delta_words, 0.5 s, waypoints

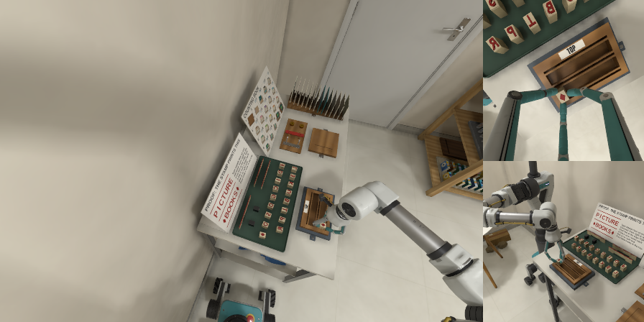R 341 879 250, -1 100 7, 98 -1 19, 25, tips 0 -21 199, 13 8 198, -18 10 199. Camera 936, 0 84 54, 100 1 0

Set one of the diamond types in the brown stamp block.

R left 2 down 5 near 2 tipnear 1 tipright 2 close 16t500503500i500500500m503496499
